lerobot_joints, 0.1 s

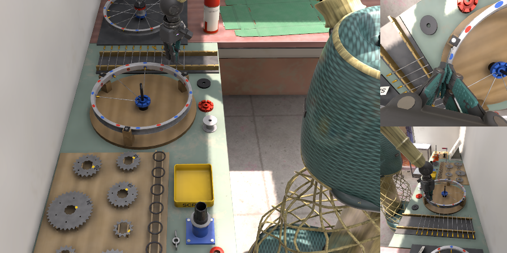R joints 142 27 4 111 -45 -35 57, 683 -369 137, 3 -1 -100, 54 84 0, 1. Torso joints 788. Base. Camera 374 949 1130, 12 -69 -72, -98 -18 0
{"j1.pos": 142.0, "j2.pos": 27.4, "j3.pos": 4.0, "j4.pos": 111.5, "j5.pos": -45.2, "j6.pos": -35.4, "j7.pos": 57.1, "grip.pos": 1, "t1.pos": 787.5, "forward.pos": 0.0, "left.pos": 0.0, "turn_left.pos": 0.0}

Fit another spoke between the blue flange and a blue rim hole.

{"j1.pos": 140.6, "j2.pos": 27.7, "j3.pos": 9.8, "j4.pos": 110.7, "j5.pos": -48.4, "j6.pos": -37.6, "j7.pos": 47.9, "grip.pos": 0, "t1.pos": 787.2, "forward.pos": 0.0, "left.pos": 0.0, "turn_left.pos": 0.0}
